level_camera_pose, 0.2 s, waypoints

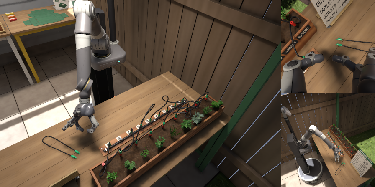R -286 910 586, 0 83 -56, -95 18 27, 24, tips 0 -25 158, 30 123 158, 0 22 160, -30 124 158. Base. Camera 1873, 3 70 71, 100 -4 0
R429727396500583444405518527024t500500500i500500500m500500500r500500500 B500500500

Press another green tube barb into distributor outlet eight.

R422733391493591459414516549024t500499500i500502499r500502498
